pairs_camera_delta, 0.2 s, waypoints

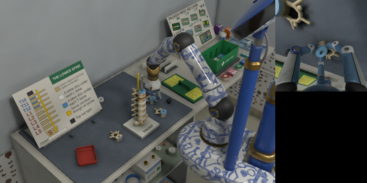R 87 45 2025, 1 79 61, -73 -41 55, 31, tips 0 -19 146, 22 12 146, -23 13 146. Base. Camera 2102, -1 -79 -61

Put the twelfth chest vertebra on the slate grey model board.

position x=+0 y=+2 z=+1 rotation rx=-0.1 ry=+0.1 rz=+0.0 grip=-14 thumb thumb_x=+0 thumb_y=+1 thumb_z=-1 index index_x=-1 index_y=-1 index_z=-1 middle middle_x=+1 middle_y=-1 middle_z=-1 | base forward=+0 left=+0 turn_left=+0.0
